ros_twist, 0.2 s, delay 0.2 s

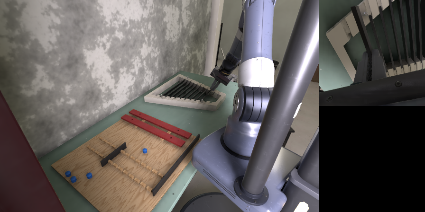R 447 -293 121, 40 9 -91, 87 29 41, 5. Base. Camera -171 535 615, 70 -49 -53, -59 -81 -3

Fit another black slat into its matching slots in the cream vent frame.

twist: {linear: {x: 0.040, y: -0.020, z: -0.096}, angular: {x: 0.00, y: 0.00, z: 0.00}}
gripper: {position: 0.000}
cmd_vel: {linear: {x: 0.000, y: 0.000}, angular: {z: 0.00}}
